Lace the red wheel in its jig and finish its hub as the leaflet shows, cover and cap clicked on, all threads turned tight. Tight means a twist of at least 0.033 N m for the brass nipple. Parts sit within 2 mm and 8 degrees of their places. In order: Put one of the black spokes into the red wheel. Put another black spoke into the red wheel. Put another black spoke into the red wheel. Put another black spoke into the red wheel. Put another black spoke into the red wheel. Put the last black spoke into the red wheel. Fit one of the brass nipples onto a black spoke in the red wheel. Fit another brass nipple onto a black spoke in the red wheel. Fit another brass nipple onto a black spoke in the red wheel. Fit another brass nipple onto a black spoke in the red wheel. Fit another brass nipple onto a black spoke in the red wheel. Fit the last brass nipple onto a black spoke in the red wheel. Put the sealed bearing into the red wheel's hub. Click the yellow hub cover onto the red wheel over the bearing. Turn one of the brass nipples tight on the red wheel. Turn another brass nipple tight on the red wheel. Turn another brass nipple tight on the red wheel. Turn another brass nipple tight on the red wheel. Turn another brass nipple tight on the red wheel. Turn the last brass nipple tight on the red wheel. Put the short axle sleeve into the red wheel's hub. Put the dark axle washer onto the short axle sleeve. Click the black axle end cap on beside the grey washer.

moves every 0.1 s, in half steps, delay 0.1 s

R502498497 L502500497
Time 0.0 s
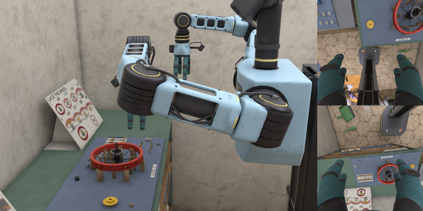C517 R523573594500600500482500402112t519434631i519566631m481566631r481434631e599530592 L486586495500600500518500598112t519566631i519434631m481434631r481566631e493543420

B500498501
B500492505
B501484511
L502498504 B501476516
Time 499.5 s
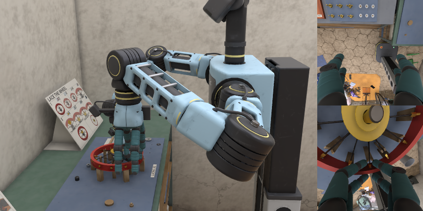C517 R473646548536593507562471573009t518487631i519511630m481511630r481489630e498558601 L484586430500600500507500600112t519566631i519434631m481434631r481566631e538561384

R500512486565522463500t500500501i500502501m500502501r500496501
R505512492544514475500r500495502
R507508497527508486500t500502501i500500501m500500501r500498502
R506504499t500503499i500496499m500496499r500504499
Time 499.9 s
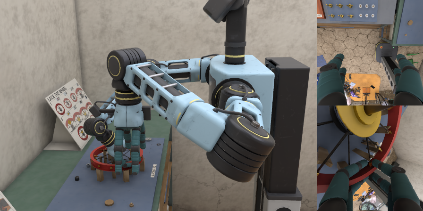C517 R473648546558574534559433546009t518487632i519512631m481512631r481487631e490569572 L484586430500600500507500600112t519566631i519434631m481434631r481566631e538561384

Rt500504498i500495498m500495498r500507498
Rt500501500i500499500m500499500r500501500
Ri500501501
Rt500501500i500499500m500499500r500501500
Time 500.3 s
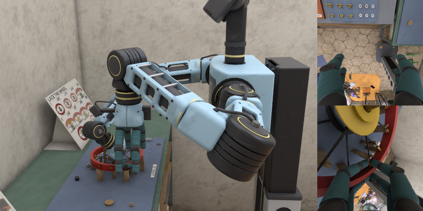C517 R474648545559573535558432544004t518490631i519510630m481509630r481492630e490570571 L484586430500600500507500600112t519566631i519434631m481434631r481566631e538561384

R502500501500500500500t500503499i500496499m500496499r500504499
Rm500497499r500504499
R503498502t500501500i500497500m500499500r500502500
Ri500498499
Ri500497499m500499500
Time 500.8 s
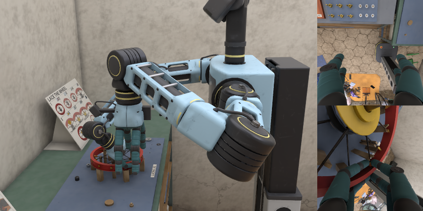C517 R474648545559573535558432544003t518491631i519509631m481508630r481493630e490570571 L484586430500600500507500600112t519566631i519434631m481434631r481566631e538561384

Rt500506497i500492496m500493497r500507496
Rt500510495i500485493m500486493r500514493
Rt500513493i500481490m500482490r500518490
Ri500481490
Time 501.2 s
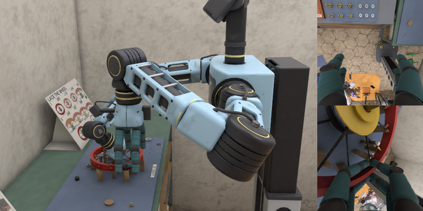C517 R474648545559573535558432544000t518492630i519508630m481506630r481495630e490570571 L484586430500600500507500600112t519566631i519434631m481434631r481566631e538561384

R502498504490496505500t500512494i500481489m500482490r500518490
R504496505478492512500t500512494i500480489
R506494509462488523500t500512494r500518489
R510492511448482531500t500514494i500477487m500479488r500521488
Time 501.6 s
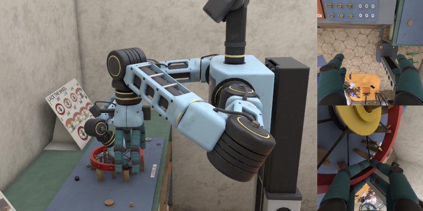C517 R474648546555578531560438550000t518493630i519508630m481506629r481495629e491568574 L484586430500600500507500600112t519566631i519434631m481434631r481566631e538561384

R510492511437478536500
R510492514434476539500
R510494514432476540500t500513493e560476634
R511496512434476542500e572490630
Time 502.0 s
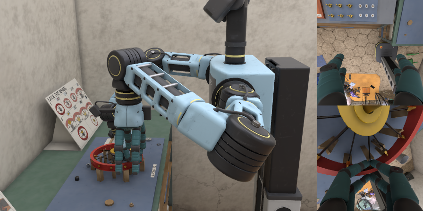C517 R475647547530595502561479576000t518493630i519508630m481506629r481495630e498558600 L484586430500600500507500600112t519566631i519434631m481434631r481566631e538561384

R511498512433476543500e582504622
R510498514435476544500
R510500514435476544500
R510504514437476545500
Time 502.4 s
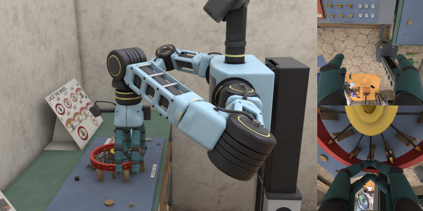C517 R476647548510596472551519584000t518493630i519508630m481506629r481495630e509559616 L484586430500600500507500600112t519566631i519434631m481434631r481566631e538561384

R510506511438476546500
R507506511441476546500
R505506510449480541500
R504506509460486534500
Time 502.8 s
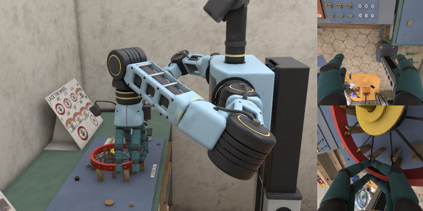C517 R477648549492579440528560575000t518493629i519508630m481506629r481495630e526567630 L484586430500600500507500600112t519566631i519434631m481434631r481566631e538561384

R501504506475492522500i500476485
R501502503489496510500
R501498498506502494500
R500496496521508482500
